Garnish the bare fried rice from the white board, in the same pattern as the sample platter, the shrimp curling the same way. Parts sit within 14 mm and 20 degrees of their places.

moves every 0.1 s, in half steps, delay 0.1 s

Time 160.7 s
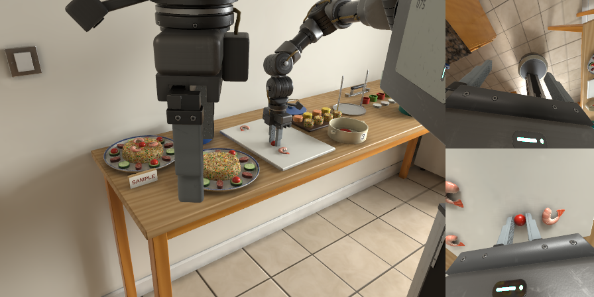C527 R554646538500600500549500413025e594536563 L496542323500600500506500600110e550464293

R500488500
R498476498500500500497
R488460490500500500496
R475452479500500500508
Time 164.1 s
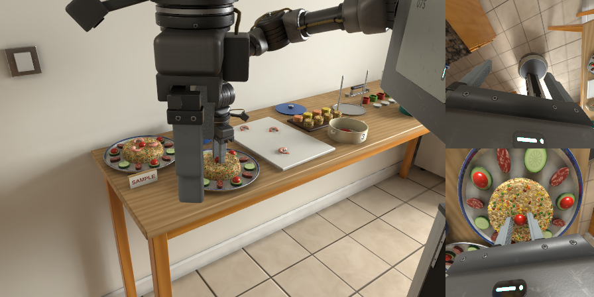C527 R501639495500600500549500413031e544543529 L496542322500600500506500600110e550463293

hold
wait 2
R500488500
R504476500
R514462505500506500500
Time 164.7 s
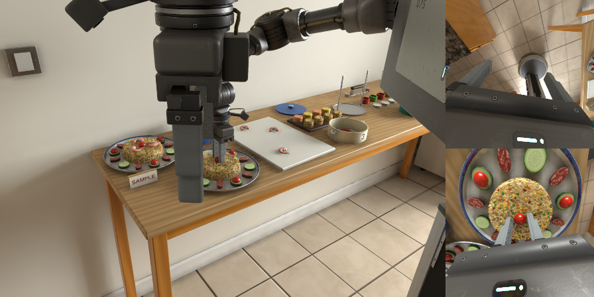C527 R501637495500600500549500413031e544543529 L496542323500600500506500600110e550463293

R531456515502512500516
R555462530500520500500e536474551
R580476541500526500500e551472562
R596490548500530498500e563476568
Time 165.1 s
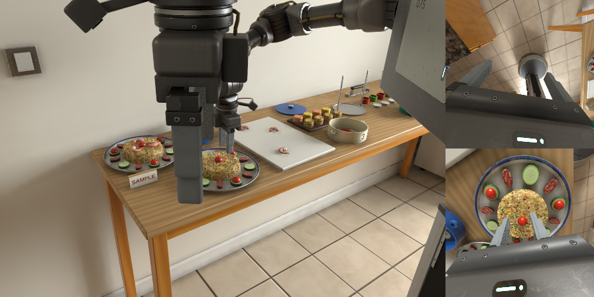C527 R509630499499600500539501408047e548538536 L496543322500600500506500600110e550463293

R596496546500530498500
R594504546498528498500
R594508546500528500500
R594512546500530500500
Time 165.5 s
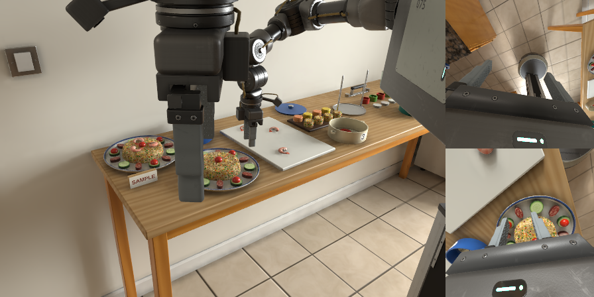C527 R529629509500600500519500402047e562535549 L496542323500600500506500600110e550464293

R596514546500530500500
R594518546500528500500
R588518543500528500500
R573520535500530498500
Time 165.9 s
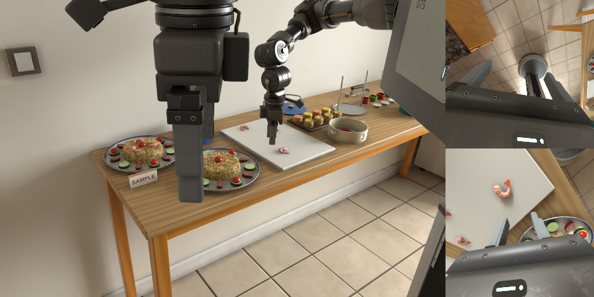C527 R549633518499600501498501400047e580535559 L496542323500600500506500600110e550464293

R557520528500528498500
R537518519500522500500
R522514511500516500500
R510508506500510500500
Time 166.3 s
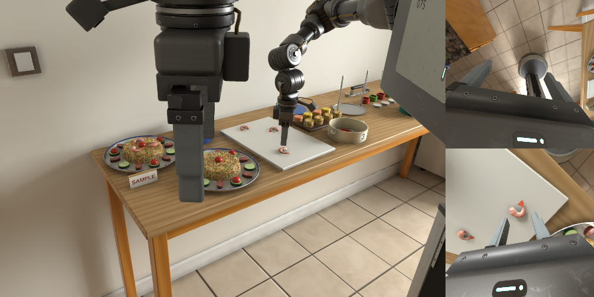C527 R560636523500600501480501402047e592535563 L496542323500600500506500600110e550464293

hold
hold
hold
R502518502498498500500
R504536504498496500500
